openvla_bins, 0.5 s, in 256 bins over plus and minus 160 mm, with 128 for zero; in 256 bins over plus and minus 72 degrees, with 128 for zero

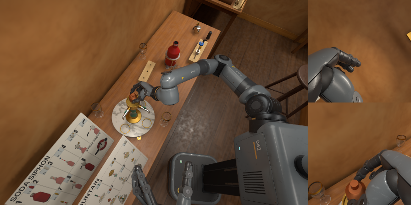R -100 -32 816, -69 47 55, -18 -85 50, 20, tips 18 20 123, 25 69 125, 6 45 64, -14 43 56. L 22 152 370, -9 -93 36, 99 -4 15, 96, tips 17 13 122, 29 -106 123, 6 -107 125, -18 -107 121. Base. Camera 1012, 10 -43 -90

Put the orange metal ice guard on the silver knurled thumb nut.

127 133 136 129 128 128 13 128 128 128 128 128 128 128 128 128 128 128 128 128 128 128 128 128 128 255 128 128 128 128 128 128 128 128 128 128 128 128 128 128 128
